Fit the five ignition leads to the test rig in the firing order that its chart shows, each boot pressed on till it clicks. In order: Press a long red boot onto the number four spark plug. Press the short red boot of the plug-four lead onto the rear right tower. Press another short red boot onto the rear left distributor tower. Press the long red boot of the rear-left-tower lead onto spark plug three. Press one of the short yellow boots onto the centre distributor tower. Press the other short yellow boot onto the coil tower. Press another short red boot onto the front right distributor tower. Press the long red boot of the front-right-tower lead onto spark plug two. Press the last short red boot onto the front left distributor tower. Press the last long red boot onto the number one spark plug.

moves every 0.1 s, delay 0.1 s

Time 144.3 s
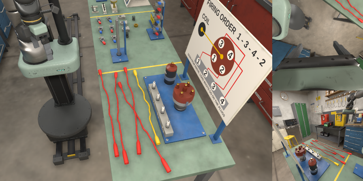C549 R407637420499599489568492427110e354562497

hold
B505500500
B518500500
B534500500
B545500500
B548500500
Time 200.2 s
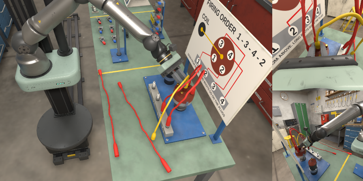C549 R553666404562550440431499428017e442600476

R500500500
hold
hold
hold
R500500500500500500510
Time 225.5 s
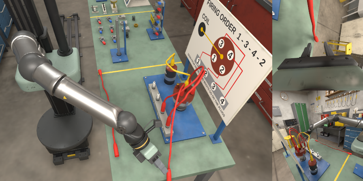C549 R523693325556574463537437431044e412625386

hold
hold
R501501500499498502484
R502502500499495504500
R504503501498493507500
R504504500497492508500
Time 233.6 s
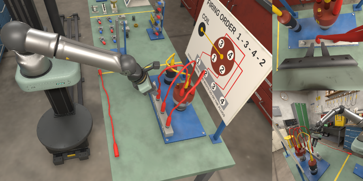C549 R519680408552584517521507403024e405601396

R460485510505513512500
R460493516506514513520
R462498520506515512500
R464501521506514512500
R466503522506514512500
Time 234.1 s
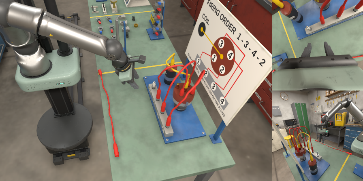C549 R499674416538591515492519402044e394585407

R469504522506514512500
R471505523506514513500e495489516
R471506523506514513500e496491514
R471506523506514512500e496491514
R472507523505514512500e497491513
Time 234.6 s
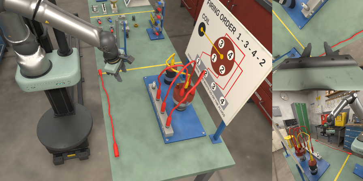C549 R482677429521596518461525411044e391577418

R472508524506514512500
R471509526506514512500
R471510527506514512500
R472511528506514512500
R473512527506514512500
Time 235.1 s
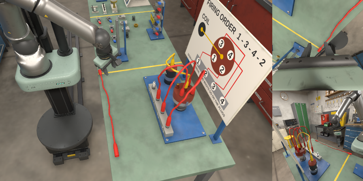C549 R467682443505596526434523429044e390573425

R475513526506514512500
R477514524506514512500
R481514521506514512500
R485513518506514512500
R488512514505513511500
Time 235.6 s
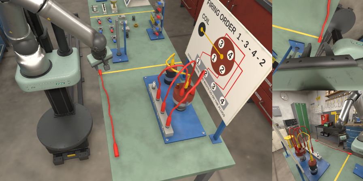C549 R455689457493593537413512452044e392573426

R491511511505512510500
R495510508505511509500
R497507504504508507500
R499504502502505504500
hold
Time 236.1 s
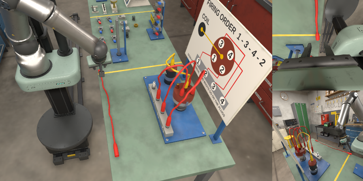C549 R451694461486587547404501471044e398577422

R500501500500501501500
hold
hold
R500508502500500499486
R499517503501500499500
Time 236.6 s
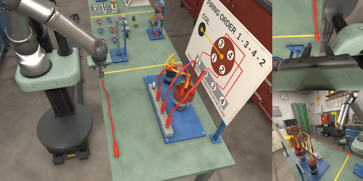C549 R451695461486587548404500472044e399578421

R498519503
R498517503
R499514503
R500511502
R500506501
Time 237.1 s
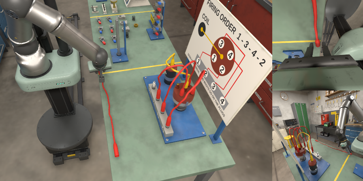C549 R451704463486586549404500472030e404583417

R500502501
hold
R500500500500500500470
hold
hold
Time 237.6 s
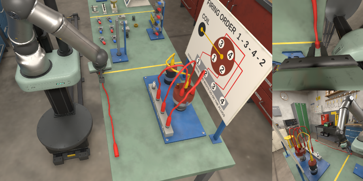C549 R451705464486586548404500472017e405584417

hold
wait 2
R502494500502499497500e493500495
R505488499503497494500e487499491
R510484496505496490500e483498489
R517482494506495487500e482500487
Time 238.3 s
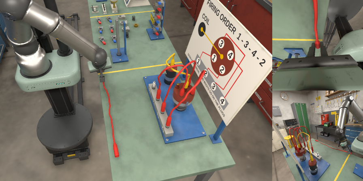C549 R452702463490586551405507469017e402583415

R524482492505495484500e483502486
R529483490503496483500e485503486
R531484488501497482500
R533486487499497481500
R533488487497498482500
